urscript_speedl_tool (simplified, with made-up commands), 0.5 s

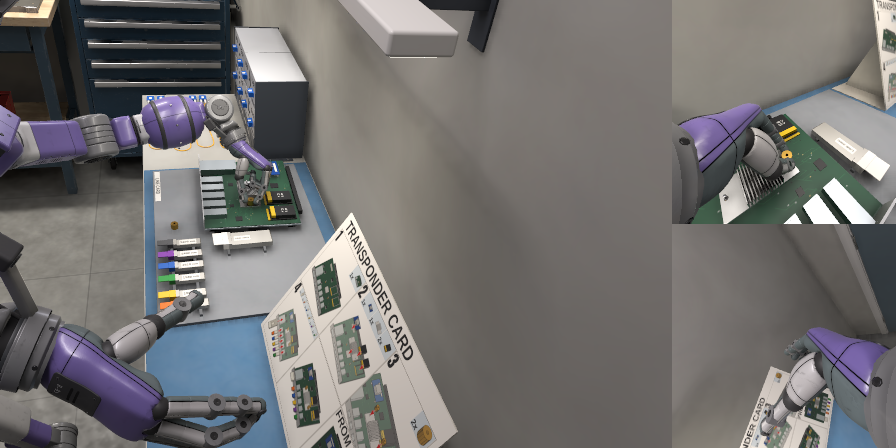R -60 401 309, 72 27 64, 57 30 -76, 96, tips 15 -12 123, 21 106 124, 4 106 125, -13 107 122. L -117 763 1049, -3 85 -53, -100 0 6, 2, tips 16 -34 124, 16 -58 125, 6 -44 65, -10 -41 57. Base. Camera 815, 7 61 79, 99 -11 0

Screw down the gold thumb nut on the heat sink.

right: speedl(in_tool([0.000, 0.000, 0.000, 0.00, 0.00, 0.00]), a=5)
right: rq_move(0)
right: set_thumb([0.000, 0.000, 0.000])
right: set_index([0.000, 0.000, 0.000])
right: set_middle([0.000, 0.000, 0.000])
right: set_ring([0.000, 0.000, 0.000])
left: speedl(in_tool([0.001, -0.001, -0.001, -0.02, 0.00, 0.04]), a=5)
left: rq_move(255)
left: set_thumb([-0.001, 0.016, 0.006])
left: set_index([-0.004, -0.019, 0.007])
left: set_middle([0.000, -0.002, -0.003])
left: set_ring([-0.001, -0.002, -0.002])
set_base([0.000, 0.000, 0.000])
